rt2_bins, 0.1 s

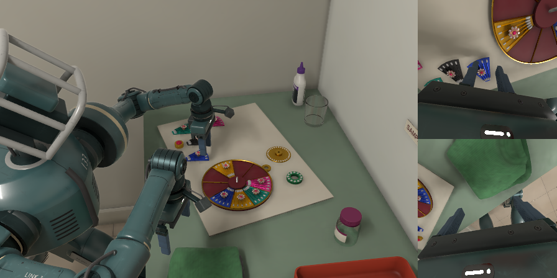R 349 45 152, 0 0 -100, 0 -100 0, 110. L 270 464 58, 5 -1 -100, 5 -100 1, 39. Base. Camera 672 -567 963, -28 73 -62, 94 33 -3

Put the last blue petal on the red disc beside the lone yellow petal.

0 128 128 128 128 128 128 0 123 129 127 128 130 131 165 128 128 128
